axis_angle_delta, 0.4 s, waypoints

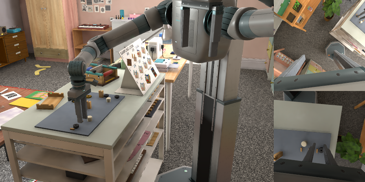R 634 -120 61, 0 0 -100, 75 66 -1, 34. L 384 420 495, 0 0 -100, 0 -100 0, 128. Base. Camera 923 1087 698, -41 -83 -38, -89 45 -2

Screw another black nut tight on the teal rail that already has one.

right position: 3.3 -1.7 -2.7; rotation: 0.00 0.00 -1.00 2.7
left position: 0.0 0.0 0.0
base: 0.0 0.0 0.0
